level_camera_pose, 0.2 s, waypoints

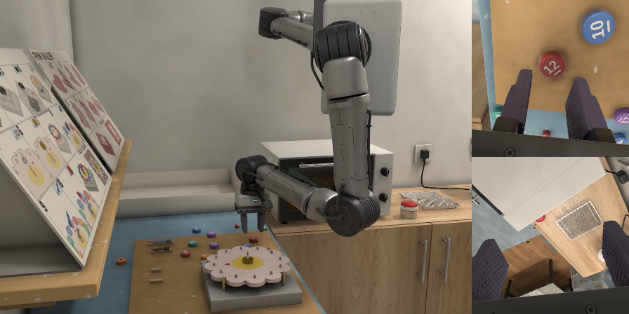R 451 54 1896, 0 100 0, 27 0 96, 94. L 43 488 1290, 0 100 0, -98 0 -18, 36. Base. Camera 542, 0 21 98, 100 1 0
R613514724500600500527500596094 L511622573500600500402500482036 B500500500

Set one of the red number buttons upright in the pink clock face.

L511624571500600500401500487036
